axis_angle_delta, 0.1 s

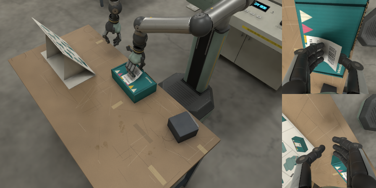R 579 -251 156, 14 -10 -98, -83 54 -18, 20, tips 0 -20 145, 23 18 146, 0 18 146, -23 18 147. L 594 6 103, 16 0 -99, -99 6 -16, 27, tips 0 23 145, 23 -21 147, 0 -21 146, -23 -21 146. Base. Camera 1143 722 1053, -39 -47 -79, -78 63 1

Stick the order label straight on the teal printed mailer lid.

right position: 0.0 0.0 0.0; rotation: 0.98 0.19 0.08 0.1; gripper: 2.0; thumb: 0.0 0.0 0.0; index: 0.0 0.0 0.0; middle: 0.0 0.0 0.0; ring: 0.0 0.0 0.0
left position: 0.4 0.1 -0.5; rotation: 0.09 1.00 0.03 8.7; gripper: 2.6; thumb: 0.0 0.0 0.0; index: 0.0 0.0 0.0; middle: 0.0 0.0 0.0; ring: 0.0 -0.1 0.0
base: 0.0 0.0 0.0
